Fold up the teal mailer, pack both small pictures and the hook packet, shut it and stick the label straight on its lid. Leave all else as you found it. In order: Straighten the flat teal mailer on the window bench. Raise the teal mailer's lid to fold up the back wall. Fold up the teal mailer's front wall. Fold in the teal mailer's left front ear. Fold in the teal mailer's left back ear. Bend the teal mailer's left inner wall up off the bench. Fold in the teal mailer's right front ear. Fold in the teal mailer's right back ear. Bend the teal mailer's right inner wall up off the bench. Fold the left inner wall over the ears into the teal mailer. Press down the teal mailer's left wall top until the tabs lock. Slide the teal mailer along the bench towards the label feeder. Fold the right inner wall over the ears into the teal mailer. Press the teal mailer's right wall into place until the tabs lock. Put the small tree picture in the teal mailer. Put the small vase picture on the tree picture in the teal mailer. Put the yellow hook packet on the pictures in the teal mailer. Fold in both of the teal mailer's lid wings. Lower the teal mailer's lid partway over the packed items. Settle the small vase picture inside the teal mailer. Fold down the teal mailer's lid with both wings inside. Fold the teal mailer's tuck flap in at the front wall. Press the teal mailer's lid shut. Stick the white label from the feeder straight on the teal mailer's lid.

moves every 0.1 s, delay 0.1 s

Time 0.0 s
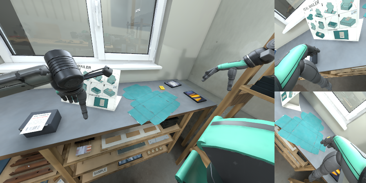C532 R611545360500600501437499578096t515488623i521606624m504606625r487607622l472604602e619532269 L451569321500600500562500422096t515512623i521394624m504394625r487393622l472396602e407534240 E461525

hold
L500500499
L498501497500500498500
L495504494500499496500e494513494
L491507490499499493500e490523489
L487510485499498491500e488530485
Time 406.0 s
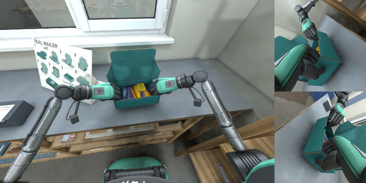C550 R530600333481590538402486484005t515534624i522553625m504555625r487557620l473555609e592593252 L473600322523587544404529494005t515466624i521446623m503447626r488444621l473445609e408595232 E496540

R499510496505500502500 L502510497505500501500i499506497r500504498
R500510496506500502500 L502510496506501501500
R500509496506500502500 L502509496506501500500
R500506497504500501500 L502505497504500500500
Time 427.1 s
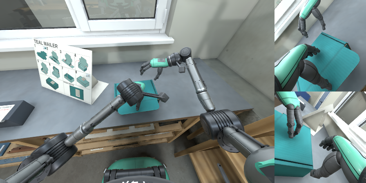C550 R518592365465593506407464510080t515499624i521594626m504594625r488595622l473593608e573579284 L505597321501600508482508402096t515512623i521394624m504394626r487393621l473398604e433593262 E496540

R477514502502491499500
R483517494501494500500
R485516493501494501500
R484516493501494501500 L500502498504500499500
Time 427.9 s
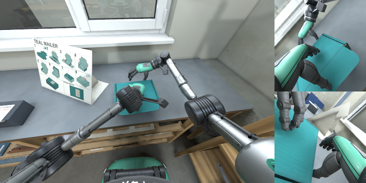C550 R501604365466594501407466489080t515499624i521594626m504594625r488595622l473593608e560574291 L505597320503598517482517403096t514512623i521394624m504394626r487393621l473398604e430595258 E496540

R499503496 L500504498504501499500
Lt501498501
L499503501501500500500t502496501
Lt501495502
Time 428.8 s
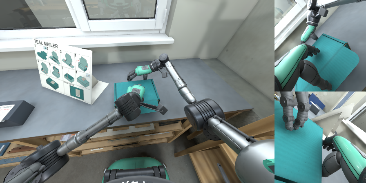C550 R500606362466594500407466488081t515499624i521594626m504594625r488595622l473593608e560576289 L505598319505597522482523404096t515512622i521394624m504394626r487393621l472398604e427595256 E496540

hold
Rt501500500
hold
hold
hold
Rt501501499
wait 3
Rt501499500 Lt501497500
hold
hold
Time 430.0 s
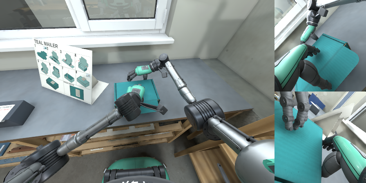C550 R500606362466594500407466488079t515500624i521594626m504594625r488595622l472594608e560576289 L505598319505597522482523404096t515511623i521394624m504394626r487393621l472397603e427595256 E496540

Lt502497501
hold
hold
Rt501499501 L500502501
hold
hold
hold
Rt500501500
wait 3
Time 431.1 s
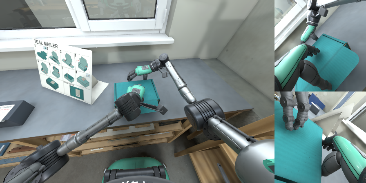C550 R500606362466594500407466488080t515499624i521594626m504594625r488595622l472594607e560576289 L505598319504597522481523404096t515511623i521394624m504394626r487393621l472397603e427595256 E496540

hold
hold
hold
Rt500501499
hold
hold
Rt501500500
hold
Rt501499500
hold
hold
Rt501499501 Lt501497500
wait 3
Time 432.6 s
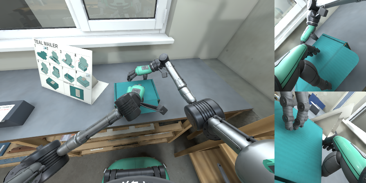C550 R500606362466594500407466488081t515498625i521594626m504594625r488595622l472594607e560576289 L505598319504597522481523404096t515511622i521394624m504394626r487393621l472397603e427595256 E496540

Rt501501500 Lt502496501
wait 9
Rt501501499
hold
hold
L500504503
Rt500499500 L499507505503500499500
L499509506505500499500
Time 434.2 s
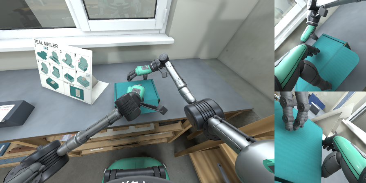C550 R500606362466594500407466488079t515500624i521594626m504594625r488595622l472594607e560576289 L505598320504597522482523404096t515511622i521394624m504394626r487393621l472397603e427595256 E496540

Rt500499501 L498509506508500499500
L498507507510500499500
Rt501499501 L498507507511500498500
L498505508510500498500t500495501
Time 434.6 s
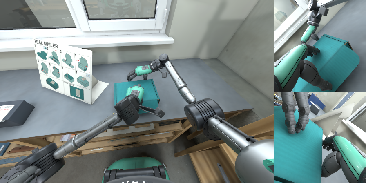C550 R500606362466594500407466488081t514499624i521594626m504594625r488595622l472594607e560576289 L505601322506595530482531407096t516512622i521394624m504394626r487393621l472397603e424596254 E496540

L498503508508500498500
Rt502501500 L498502507
Rt503502500 Lt499494502
L499502505503499500500
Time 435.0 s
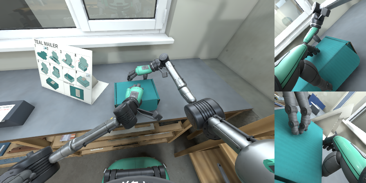C550 R501606363465594500407466488082t514498624i521594626m504594625r488595622l472594607e560576290 L505601324508592538482539410096t517514622i521394624m504394626r487393621l472397603e422596251 E496540

Lt498493502
Rt503501500 L499503503t498492502
Lt497492502
Lt497492501
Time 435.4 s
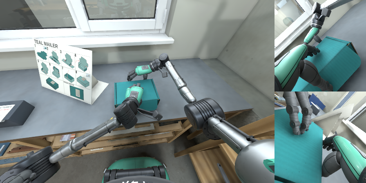C550 R500606363466594500407466488080t514499624i521594626m504594625r488595622l472594607e560576290 L505601324508592539483540410096t517515622i521394624m504394626r487393621l472397603e422596251 E496540

Lt497493501
hold
Lt497493502
hold
Lt497492502
Rt503500501
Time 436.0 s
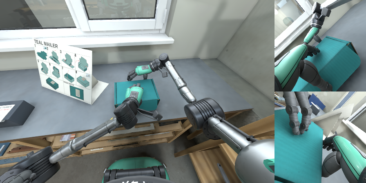C550 R500606363465594500407466487080t515500624i521594625m504594625r488595622l472594607e560575290 L505601324508592539483540410096t516516621i521394624m504394626r487393621l472397603e422596251 E496540

Lt497492501
hold
Lt497493501
hold
Rt501503500i500498500m500499500
Rt500508501i500496500m500498500
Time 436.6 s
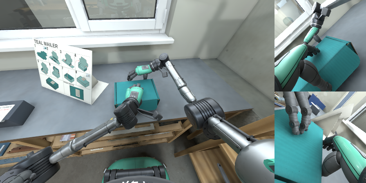C550 R501606363465594500407466487081t515498625i521594625m504594625r488595622l472594607e560575290 L505601324508592539483540410096t515514622i521394624m504394626r487393621l472397603e422596251 E496540

Rt501510501i500495500m500497500
Ri500497500m500498500 Lt496494501
Rt502503500i500500501
Rt501499499i500502500m500501500
